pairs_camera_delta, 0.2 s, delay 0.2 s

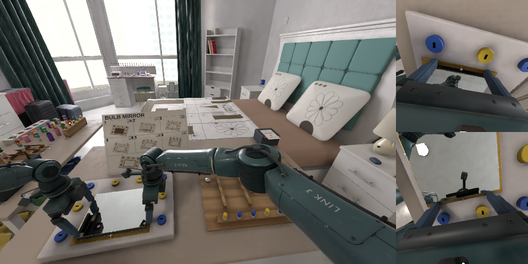R -174 266 554, -17 87 46, -16 -49 86, 110. L -403 284 523, 14 85 51, -17 -49 86, 110. Base. Head -6 29. Camera 1353, 0 -87 -49

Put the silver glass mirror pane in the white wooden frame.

R: position x=-2 y=+4 z=+1 rotation rx=+0.0 ry=-0.9 rz=+0.1 | L: position x=+2 y=+1 z=+2 rotation rx=+0.5 ry=-0.2 rz=-0.7 | base forward=+0 left=+0 turn_left=+0.0
